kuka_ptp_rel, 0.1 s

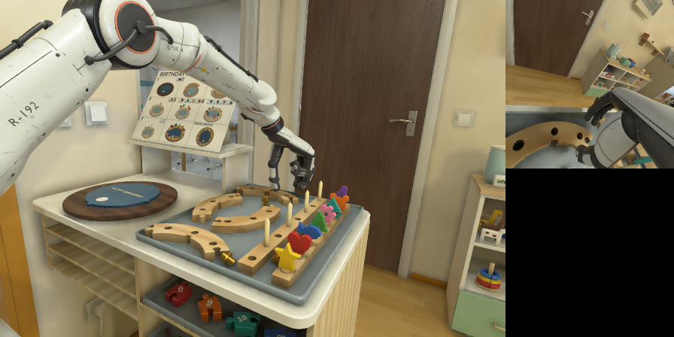R joints 0 42 65 -40 49 38, 863 -41 65, 4 4 -100, 82 -57 1, 56, tips 21 28 177, 34 105 178, 9 106 178, -14 57 94, -30 56 85. Torso joints 387. Base. Camera 53 -385 326, 84 49 -24, 51 -86 4

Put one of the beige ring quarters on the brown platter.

PTP_REL {A1 -0.02, A2 -0.02, A3 0.69, A4 -0.15, A5 -0.69, A6 0.67}
GRIP(56.2)
